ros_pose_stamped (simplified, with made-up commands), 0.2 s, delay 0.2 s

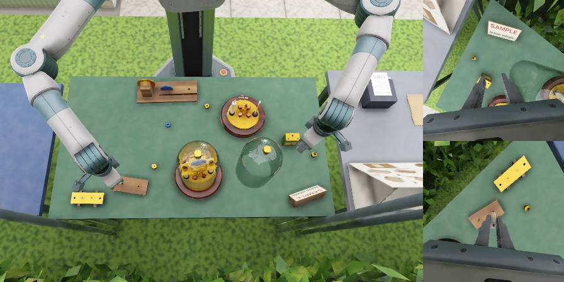R 706 -359 107, -1 -1 -100, -83 -55 1, 15. L 696 321 193, 0 0 -100, 56 -83 0, 42. Base. Camera 987 -84 1189, -33 8 -94, 14 99 3
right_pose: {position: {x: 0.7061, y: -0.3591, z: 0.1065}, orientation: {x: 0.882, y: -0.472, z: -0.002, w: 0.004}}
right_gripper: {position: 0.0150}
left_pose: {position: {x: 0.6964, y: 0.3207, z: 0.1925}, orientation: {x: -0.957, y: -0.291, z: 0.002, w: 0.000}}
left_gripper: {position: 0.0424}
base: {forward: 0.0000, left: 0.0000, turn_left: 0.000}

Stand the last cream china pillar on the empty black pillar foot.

right_pose: {position: {x: 0.6698, y: -0.3112, z: 0.1864}, orientation: {x: 0.882, y: -0.472, z: -0.002, w: 0.003}}
right_gripper: {position: 0.0000}
left_pose: {position: {x: 0.7233, y: 0.3349, z: 0.1929}, orientation: {x: -0.957, y: -0.291, z: 0.001, w: 0.000}}
base: {forward: -0.0001, left: 0.0001, turn_left: 0.000}
